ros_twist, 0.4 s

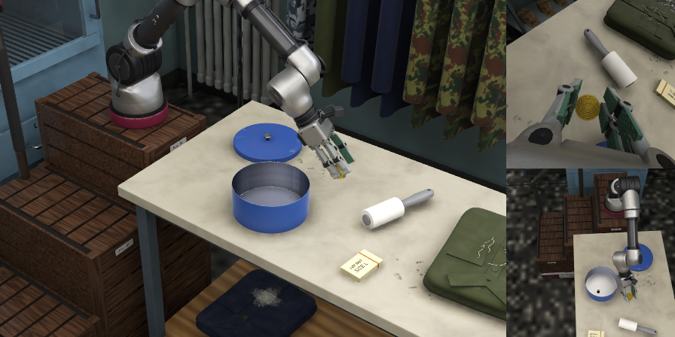R 268 -802 104, 22 -57 -79, -94 -35 0, 40. Camera -1165 -1606 1194, 66 50 -56, 61 -80 0

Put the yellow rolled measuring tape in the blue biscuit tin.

twist: {linear: {x: -0.171, y: 0.132, z: 0.080}, angular: {x: 0.00, y: 0.00, z: 0.02}}
gripper: {position: 0.001}
